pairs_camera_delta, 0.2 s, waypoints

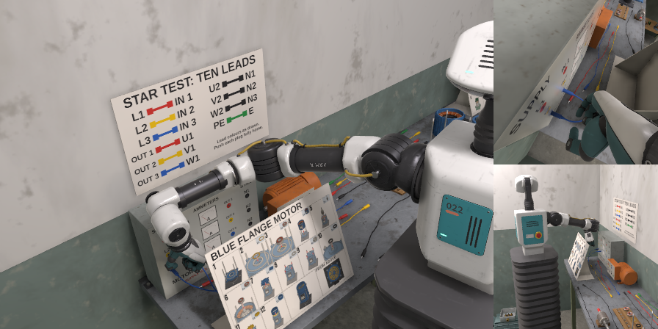R -183 283 1222, -39 79 48, 76 -2 65, 11, tips 17 29 106, 18 66 108, 6 43 73, -10 40 64, -21 39 59. Base. Camera 1004, -9 -85 -52

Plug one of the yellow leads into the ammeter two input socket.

position x=+1 y=-2 z=-5 rotation rx=-0.1 ry=+0.1 rz=-0.1 grip=+1 thumb thumb_x=+0 thumb_y=+0 thumb_z=+0 index index_x=+0 index_y=+0 index_z=+0 middle middle_x=+0 middle_y=+0 middle_z=+1 ring ring_x=+0 ring_y=+0 ring_z=+2 little little_x=+0 little_y=+0 little_z=+1 | base forward=+0 left=+0 turn_left=+0.0
